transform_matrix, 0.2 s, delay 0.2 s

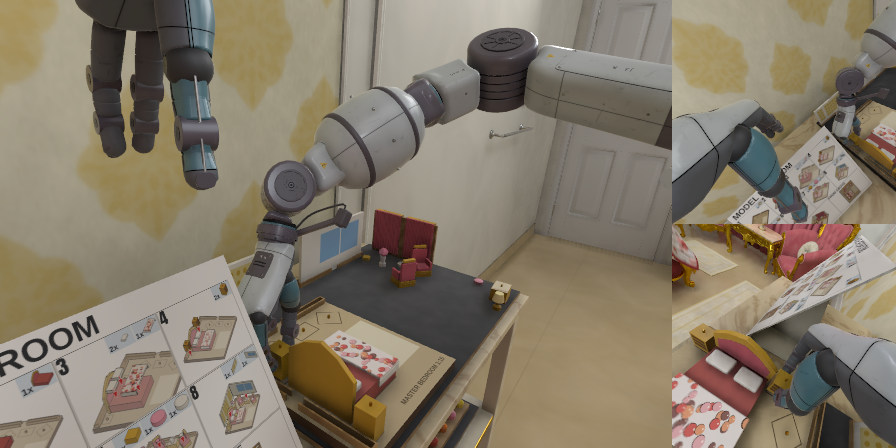R 589 260 880, -8 -17 -98, -31 94 -14, 11, tips 21 36 153, 23 80 155, 9 55 79. L 464 452 1228, 0 0 -100, -100 0 0, 119, tips 22 14 152, 30 -130 154, 6 -130 154. Base. Camera 130 564 1287, 70 -63 -34, -65 -76 5
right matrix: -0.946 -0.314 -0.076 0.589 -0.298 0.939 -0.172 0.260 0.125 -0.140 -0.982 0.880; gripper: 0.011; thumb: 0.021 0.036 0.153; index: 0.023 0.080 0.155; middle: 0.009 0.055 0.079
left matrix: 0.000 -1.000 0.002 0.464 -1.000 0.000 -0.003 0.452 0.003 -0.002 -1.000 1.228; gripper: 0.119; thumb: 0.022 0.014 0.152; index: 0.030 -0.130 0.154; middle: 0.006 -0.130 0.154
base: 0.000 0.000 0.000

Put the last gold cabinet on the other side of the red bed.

right matrix: -0.944 -0.322 -0.074 0.590 -0.308 0.939 -0.154 0.259 0.118 -0.122 -0.985 0.879; gripper: 0.000; thumb: 0.025 0.051 0.149; index: 0.025 0.065 0.150; middle: 0.009 0.056 0.079
